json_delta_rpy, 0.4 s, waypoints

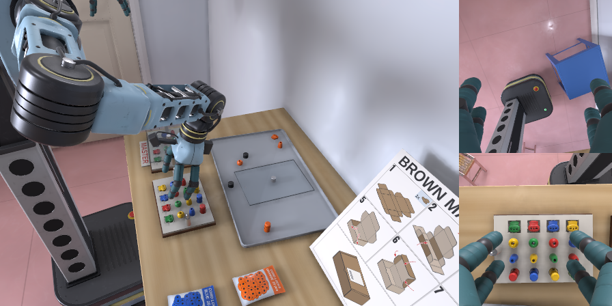R 235 -375 101, -34 6 -94, 15 99 1, 71, tips 19 -43 131, 19 44 131, -19 44 131, -19 -45 132. L 276 478 247, 0 0 -100, 92 -38 0, 112, tips 19 66 131, 19 -66 131, -19 -66 131, -19 66 131. Base. Camera 99 -921 660, 34 68 -65, 90 -45 1

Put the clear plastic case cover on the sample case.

{"right": {"position": {"x": 61.3, "y": -5.9, "z": 0.0}, "rotation": {"roll": -0.2, "pitch": -0.3, "yaw": -0.1}, "grip": 0.32, "thumb": {"thumb_x": 0.0, "thumb_y": 19.3, "thumb_z": 0.0}, "index": {"index_x": 0.0, "index_y": -18.6, "index_z": 0.0}, "middle": {"middle_x": 0.0, "middle_y": -18.6, "middle_z": 0.0}, "ring": {"ring_x": 0.0, "ring_y": 17.8, "ring_z": 0.0}}, "left": {"position": {"x": 0.0, "y": 0.1, "z": 0.0}}, "base": {"forward": -0.2, "left": -0.1, "turn_left": 0.0}}
